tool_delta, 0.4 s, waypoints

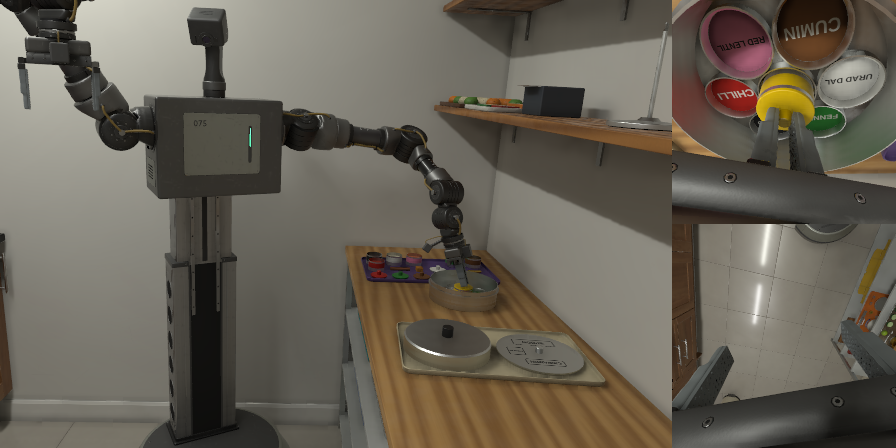R -538 57 1096, 0 100 0, 88 0 48, 110. L 428 566 1596, 32 94 -13, 37 0 93, 12. Base. Camera 624, 1 24 97, 100 -5 0

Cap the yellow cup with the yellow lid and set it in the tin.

R499501500 L501500502500501500518 B500500500
